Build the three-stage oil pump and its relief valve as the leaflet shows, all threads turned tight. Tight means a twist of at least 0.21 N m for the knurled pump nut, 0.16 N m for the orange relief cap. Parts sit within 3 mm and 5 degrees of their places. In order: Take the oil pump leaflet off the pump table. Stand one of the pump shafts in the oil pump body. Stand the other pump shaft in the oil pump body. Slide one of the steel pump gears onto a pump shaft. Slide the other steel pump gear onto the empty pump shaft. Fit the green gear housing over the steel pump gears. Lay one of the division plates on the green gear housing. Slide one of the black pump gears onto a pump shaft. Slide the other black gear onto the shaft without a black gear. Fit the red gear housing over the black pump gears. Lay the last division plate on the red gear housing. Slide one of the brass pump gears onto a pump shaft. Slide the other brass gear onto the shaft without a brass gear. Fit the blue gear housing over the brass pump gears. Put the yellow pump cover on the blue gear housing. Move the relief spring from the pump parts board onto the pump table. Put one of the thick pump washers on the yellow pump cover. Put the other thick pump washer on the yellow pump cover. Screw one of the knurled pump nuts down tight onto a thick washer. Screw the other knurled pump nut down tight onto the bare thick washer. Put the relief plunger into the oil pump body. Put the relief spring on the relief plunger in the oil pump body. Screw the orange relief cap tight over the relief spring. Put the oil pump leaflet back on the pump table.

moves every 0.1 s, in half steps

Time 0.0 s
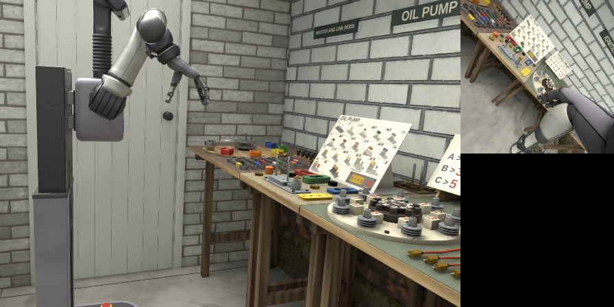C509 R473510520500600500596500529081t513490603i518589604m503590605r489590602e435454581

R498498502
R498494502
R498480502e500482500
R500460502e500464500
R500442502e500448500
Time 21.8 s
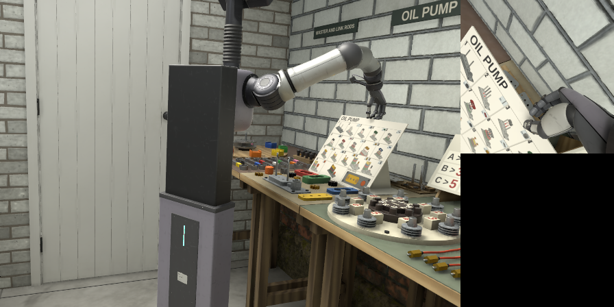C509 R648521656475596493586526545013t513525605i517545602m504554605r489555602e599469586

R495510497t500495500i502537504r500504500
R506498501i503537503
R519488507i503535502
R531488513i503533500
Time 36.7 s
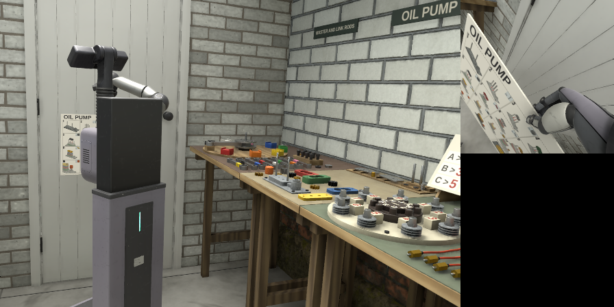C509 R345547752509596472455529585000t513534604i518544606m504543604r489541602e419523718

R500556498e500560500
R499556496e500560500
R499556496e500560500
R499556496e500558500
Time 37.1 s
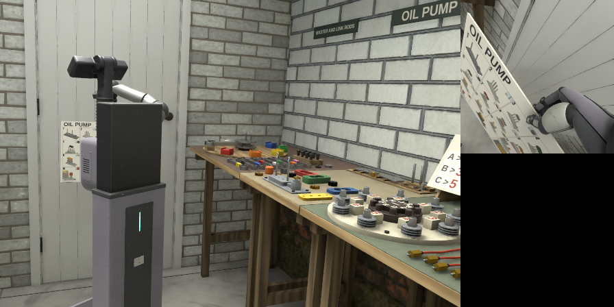C509 R345556752509596472455529585000t513534604i518544606m504543604r489541602e419532718

R500554498e500558500
R500554498e500558500
R500552498e500558500
R500552498e500556500
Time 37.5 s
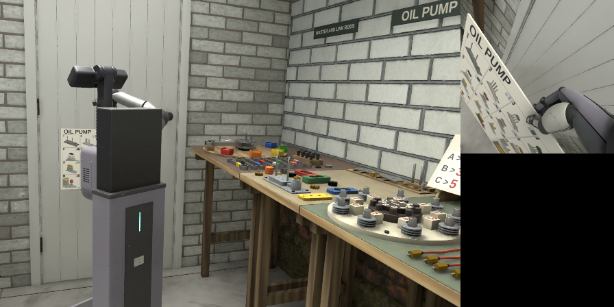C509 R345565752509596472455529585000t513534604i518544606m504543604r489541602e419541718

R500552498e500554500
R500552498e500554500
R500552498e500554500
R500550498e500554500
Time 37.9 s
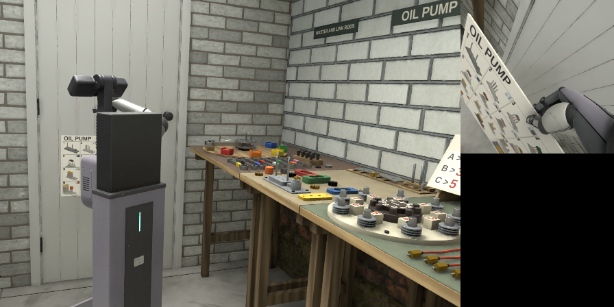C509 R345573752509596472455529585000t513534604i518544606m504543604r489541602e419549718

R500548498e500554498
R500542498e497552496
R499536496e495548497
R499528496e498538498
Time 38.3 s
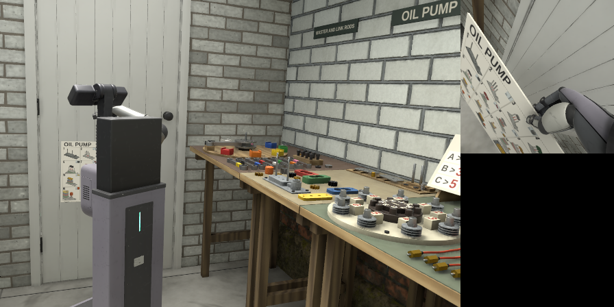C509 R345581752509596473455529585000t513534604i518544606m504543604r489541602e418557718

R500518498e500526500
Re500514500
hold
hold
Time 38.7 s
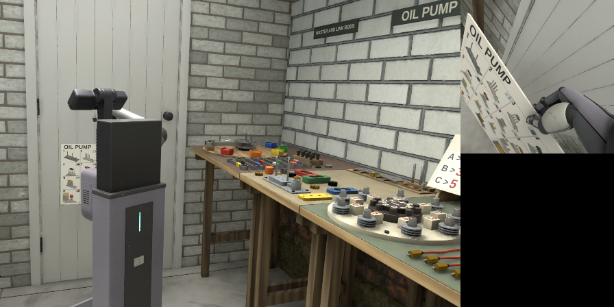C509 R345583752509596472455529585000t513534604i518544606m504543604r489541602e418560718

hold
hold
R501518494e510516508
R504542489e519534517
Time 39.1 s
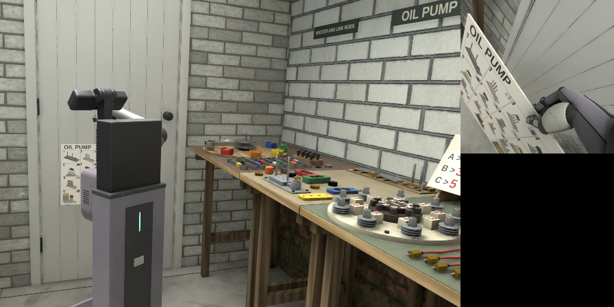C509 R345584752509596473455528585000t513534604i518544606m504543604r489541602e418561718

R507580484e533560529
R511610480e542578533
R512632478t500526487i498478489m500495497r501495498
R514644473
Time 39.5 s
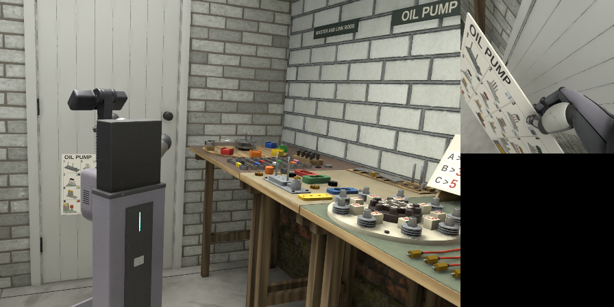C509 R347596750509596472456529585000t513534604i518544606m504543604r489541602e424571722

R514648473500498500500
R513650471
R511650472
R511650472
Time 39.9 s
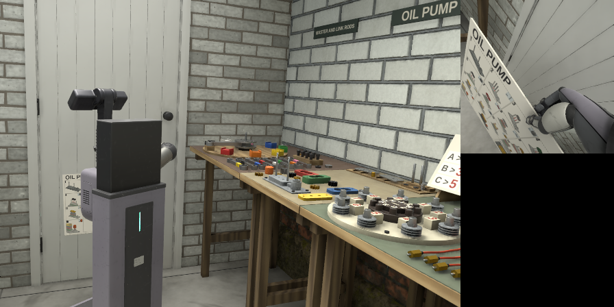C509 R349622746509596473455529585000t513533604i517544606m504543604r489540602e430582725

R513650471
R514650473
R514650473
R514650473e505544503
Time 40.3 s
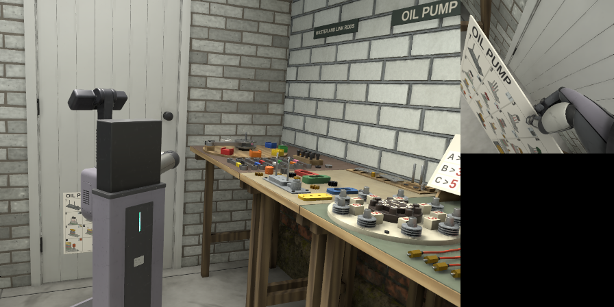C509 R351645742509596473455529585000t513533604i517544606m504543604r489540602e433591725

R514650473e499536506
R516650473500498500500e485522509
R516650473e468508514
R516650473e455498520
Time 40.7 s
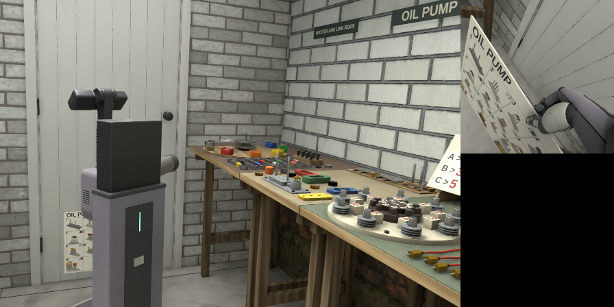C509 R353669738510596473454529584000t513533604i517544606m504543604r489540602e431595727

R514648473e439502525
R514648473e428514527
R514650473
R514650473
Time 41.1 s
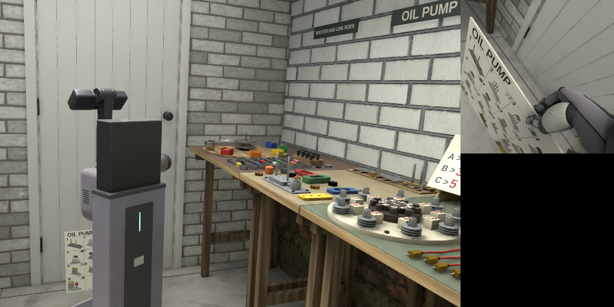C509 R355692735510596473454529584000t513533604i517544606m504543604r489540602e421596731

R514650473
R512648476498498500500
R509636480
R505618485
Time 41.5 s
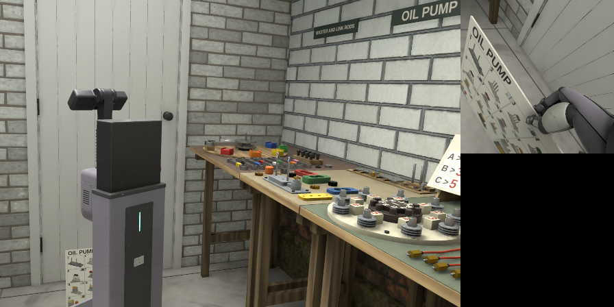C509 R357716731510596472454529584000t513533604i517544606m504543604r489540602e408606733

R502588489
R501562494
R502534498t500527486i499479489m500496498
hold
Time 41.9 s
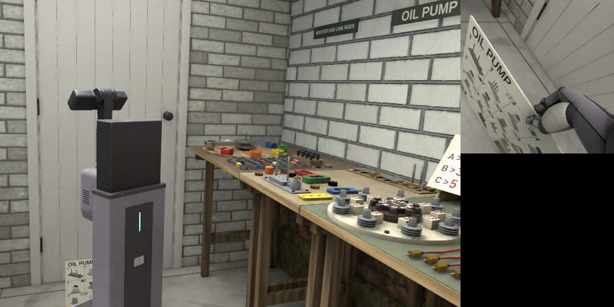C509 R358728730510595472453529583000t513533604i517544606m504543604r489540602e402615732

hold
hold
hold
hold
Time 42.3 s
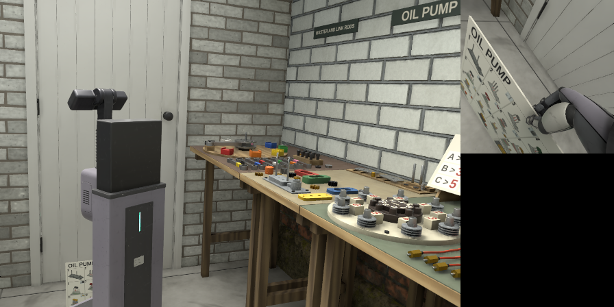C509 R358729730510596472454529584000t513533604i517544606m504543604r489540602e402615732

hold
hold
R500496502
hold
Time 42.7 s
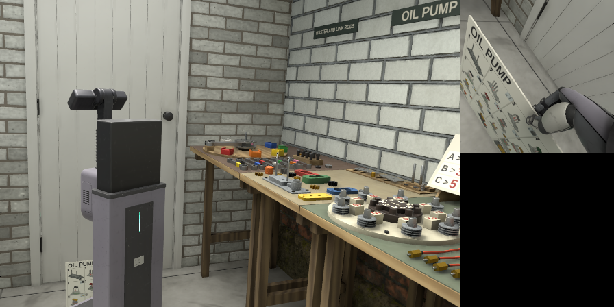C509 R358729730510596472454529584000t513533604i517544606m504543604r489540602e402615732

hold
hold
R498498500
R496502499
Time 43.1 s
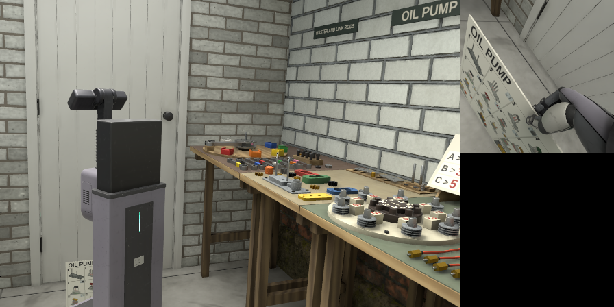C509 R358728731510596472454529584000t513533604i517544606m504543604r489540602e402615732

R495506495
R495508495
R497510496
R498512498
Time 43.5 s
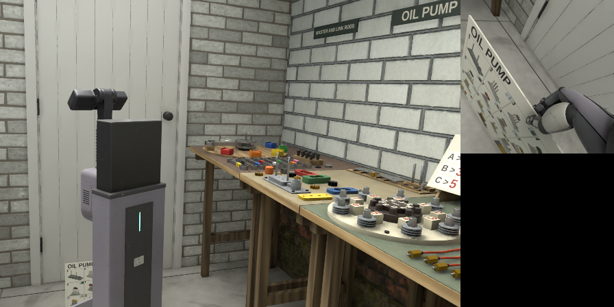C509 R357730730510596472454529584000t513533604i517544606m504543604r489540602e401616731

R500512500
R500514500
R500512500502500500500
R500514500
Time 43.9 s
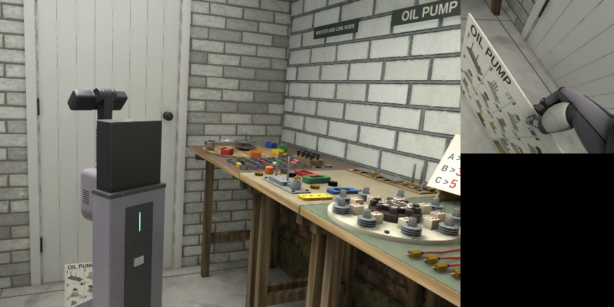C509 R357732730510596472453529584000t513533604i517543606m504543604r489540602e400618731

R502496498500500500500m500497499r502495498
hold
hold
hold
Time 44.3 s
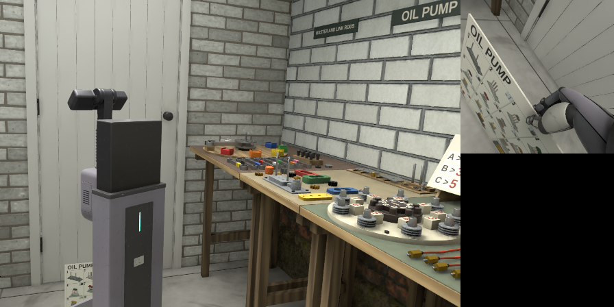C509 R357732730510596472453529584000t513533604i517543606m504543604r490540602e400618731

hold
hold
R496502511
R492506522
R485510533
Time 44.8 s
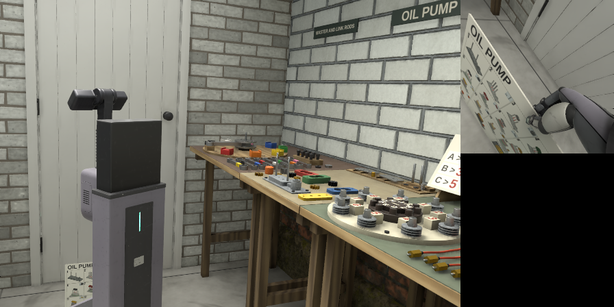C509 R357732731510596472454529584000t513533604i517543606m504543604r490540602e400618731

R484514537
R483516540
R483518542
R485520541
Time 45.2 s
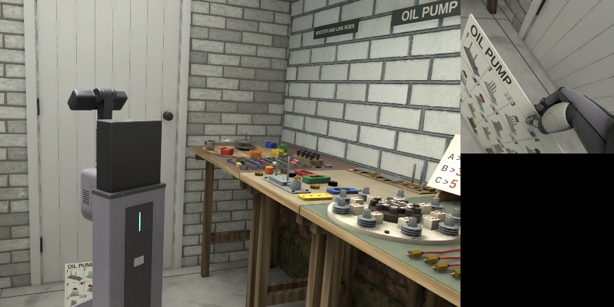C509 R354735738510596472453529584000t513533604i517543606m504543604r490540602e396619730

R485522539
R488520535
R489516528
R493510517
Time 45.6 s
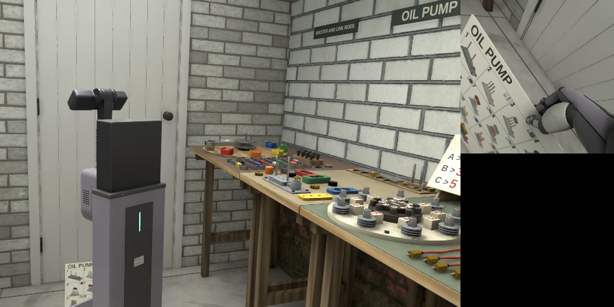C509 R352738743510596472453529584000t513534604i517543606m504543605r490541603e391622729

R495506509
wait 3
R500496500
hold
hold
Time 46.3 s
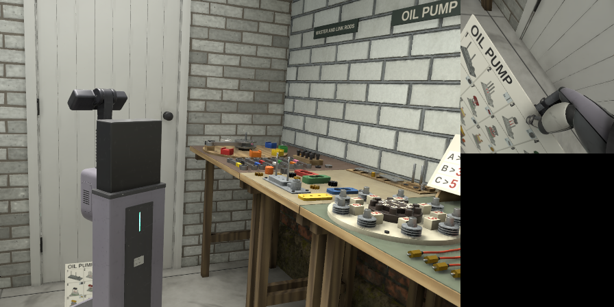C509 R351738745510596472453529584000t513534604i517544606m504543605r490541603e390622729

R500498500
R500496500500500500500
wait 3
Rt500525487i498480490
R500500498t500513495i499490496m500498499r500497499
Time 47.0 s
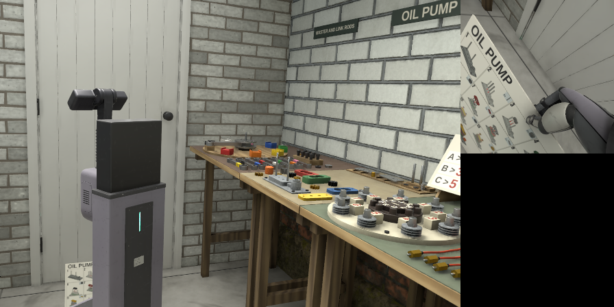C509 R352738745510595472453530583000t513534604i518544606m504543605r490541603e390622729

Rt500499500i499500500m500501500r500501500
Rt500498500i500501500m500502500r500502500
Rt500497500i500502500m500503500r500503500
Rt500497500i500504500m500504500r500504500
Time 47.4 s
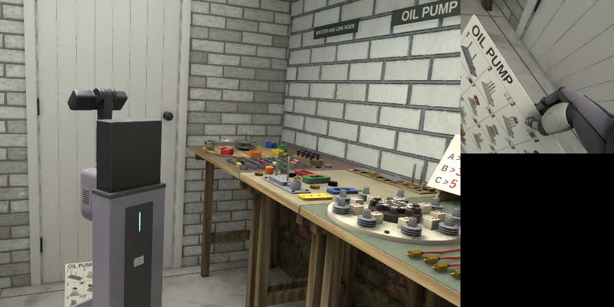C509 R351738745510595472453529583003t513531604i517547606m504546605r490544603e390622729

R500498500t500492500i500512500m500508500r501509500
Rt500484500i500518498m500516500r500518500
Rt500487500i501518497m500512500
Ri501508499m500510500r500509499
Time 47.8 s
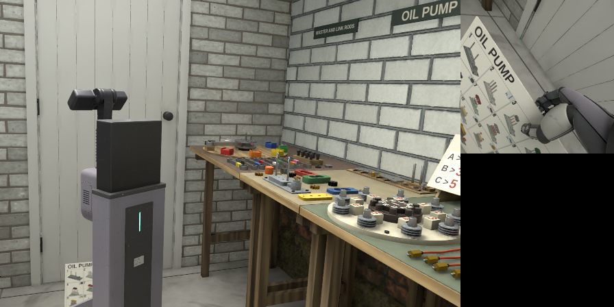C509 R351738745510595472453529583033t513517604i517565604m504560605r490560603e390622729

Rr500505499
Ri500498501
Rt500499500
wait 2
R498490502502500500500
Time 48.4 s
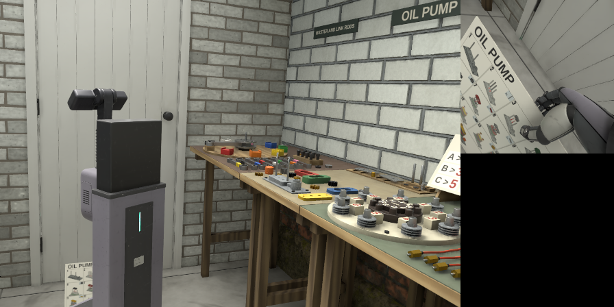C509 R351738745510595472453529583036t513515604i518564605m504564605r490564602e390622729

R497478505504500499500
R496456511
R493434517506502501500
R492406522506504501500
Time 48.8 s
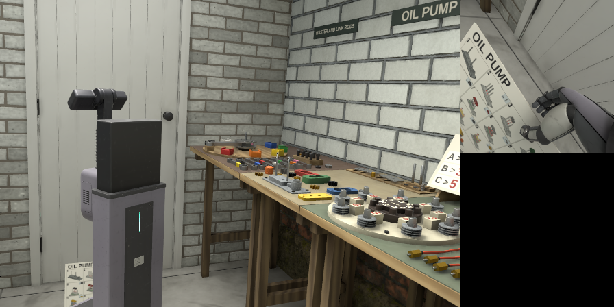C509 R351733746510596474454528584036t513515604i518564605m504564605r490564602e391618730

R490380522509504503500
R489360520509504503500
R489348516509504503500
R488344512509504503500e553394501
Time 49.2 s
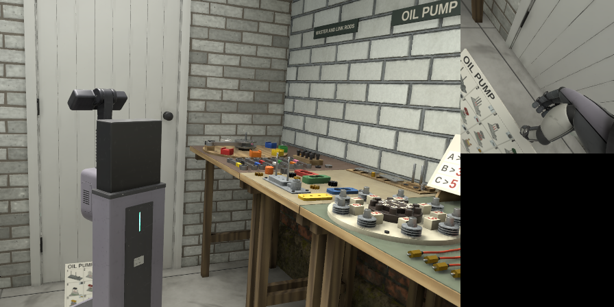C509 R349714750508597478455523586036t513515604i518564605m504564605r490564602e398604733

R488344510509504503500
R488344510511504502500
R490344510511504502500
R490344510511504502500
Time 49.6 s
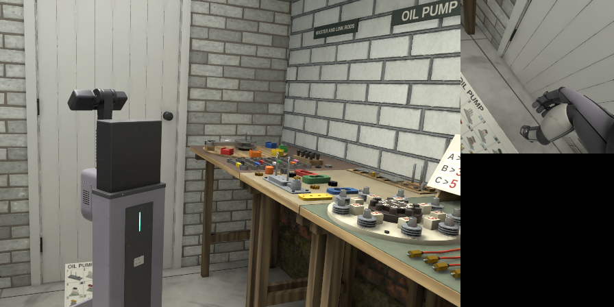C509 R347690752506598483457518588036t513515604i518564605m504564605r490564602e407589732

R490344510509504503500
R488344510509504503500
R488344510509504503500
R488342510511504502500e543448470
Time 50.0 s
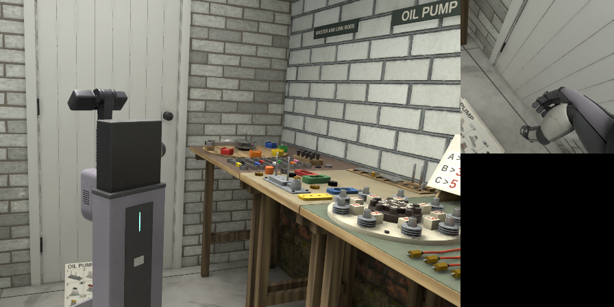C509 R345666754504599488459512590036t513515604i518564605m504564605r490564602e416578728

R488342512511506502500e540452471
R488344512510506500500e532458472
R488344512508506501500e525456471
R488344510509504503500
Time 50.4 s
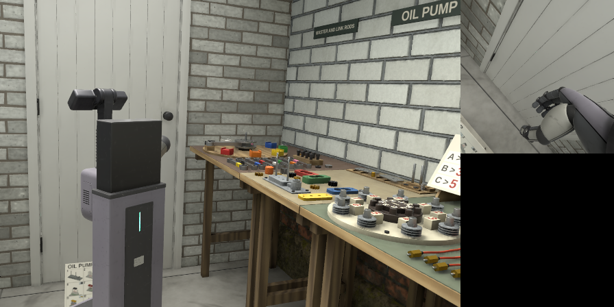C509 R344645756503600493461508592036t513515604i518564605m504564605r490564602e422571723

R488344510511504502500
R490354510511504502500e508466476
R489368508e506486489
R491396506506502501500e504502499
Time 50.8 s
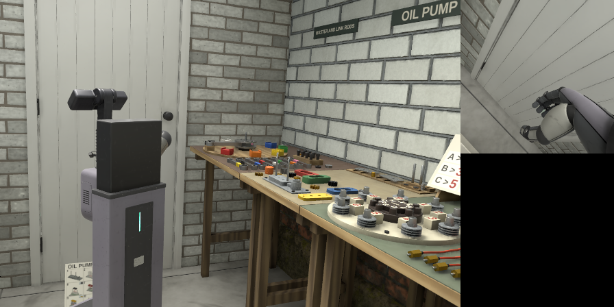C509 R342620758501600498463502593036t513515604i518564605m504564605r490564602e423565719

R495424505504502501500e503508504
R496452503e501506504
hold
hold
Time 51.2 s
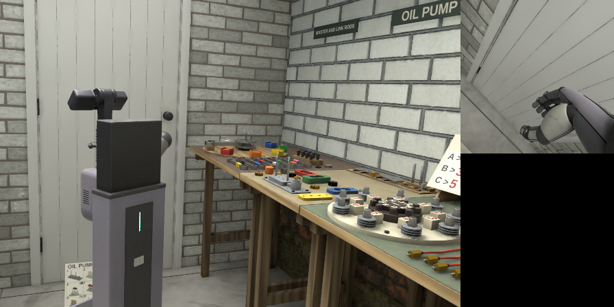C509 R341610759500600500464500593036t513515604i518564605m504564605r490564602e423566720

hold
hold
R500498498
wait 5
R500494498
R500488498e500490500
